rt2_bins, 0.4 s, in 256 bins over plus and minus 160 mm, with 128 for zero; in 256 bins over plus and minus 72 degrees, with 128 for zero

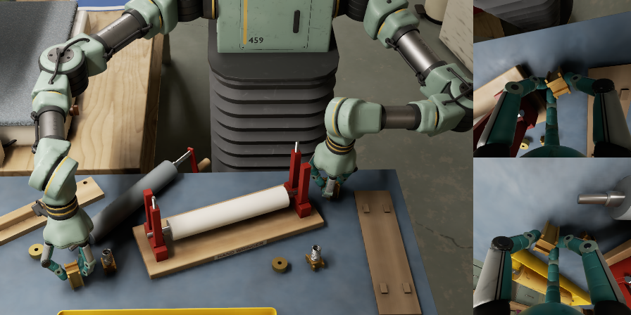R 639 -420 44, 16 6 -98, -35 94 0, 18, tips 0 -29 147, 8 8 144, -7 8 144. L 407 110 42, -16 -6 -98, -37 93 0, 21, tips 0 30 146, 11 -7 144, -11 -7 145. Base. Camera 1491 -125 1148, -73 2 -68, 2 100 1

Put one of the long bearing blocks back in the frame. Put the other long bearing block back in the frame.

0 112 159 179 127 128 127 249 128 128 128 128 128 128 128 128 128 134 117 191 128 128 128 245 128 128 128 128 128 128 128 128 128 128 128 128
